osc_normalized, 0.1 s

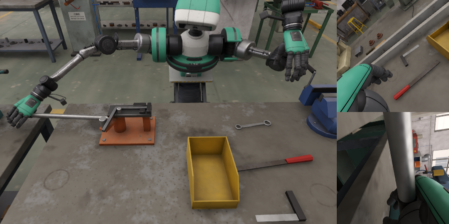R 539 -837 46, 18 -69 -70, 98 4 21, 20, tips 14 30 124, 21 65 125, 4 65 125, -12 65 122, -27 68 109. L 567 263 327, 1 0 -100, -100 0 -1, 96, tips 15 12 123, 21 -106 124, 4 -106 125, -13 -107 122, -28 -104 102. Camera 1270 -167 707, -77 1 -64, 1 100 0

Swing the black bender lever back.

[0.000, 0.000, 0.000, 0.000, 0.000, 0.000, 0.88, 0.001, -0.006, -0.002, 0.000, 0.000, 0.000, 0.000, 0.000, 0.000, 0.000, 0.000, 0.000, 0.000, 0.000, 0.000, 0.000, 0.000, 0.000, 0.000, 0.000, 0.000, -1.00, 0.000, 0.000, 0.000, 0.000, 0.000, 0.000, 0.000, 0.000, 0.000, 0.000, 0.000, 0.000, 0.000, 0.000, 0.000]
